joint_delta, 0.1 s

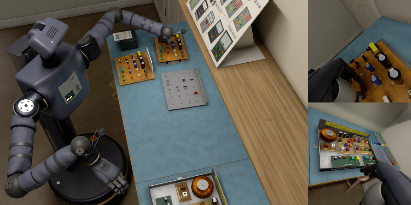R joints 69 58 -47 113 -119 92 -136, 544 -277 224, 0 0 -100, 100 0 0, 96, tips 15 -12 123, 21 106 124, 4 106 125, -13 107 122, -28 104 102. L joints 107 105 -120 93 52 -96 120, 245 716 38, -1 1 -100, 62 -78 -2, 4, tips 15 -34 124, 15 -61 125, 6 -45 62, -10 -42 56, -22 -42 51. Torso joints 635. Base. Camera 1069 -729 1486, -35 53 -77, 87 50 -6

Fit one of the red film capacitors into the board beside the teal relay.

L498498495497502506504496t502485495i503513496m500500500r500501500l500500500 B500500500
